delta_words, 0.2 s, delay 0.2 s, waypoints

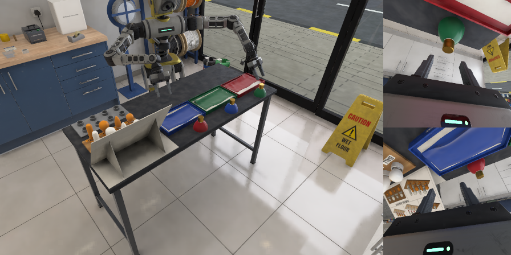R -157 782 1247, 27 78 -57, 90 0 43, 61. L 475 832 1554, 43 81 -40, 67 0 74, 63. Base. Camera 967, 0 64 77, 100 0 0

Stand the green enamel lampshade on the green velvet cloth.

R right 0 L right 10 down 30 near 10 tipaway 0 close 3 B500500500
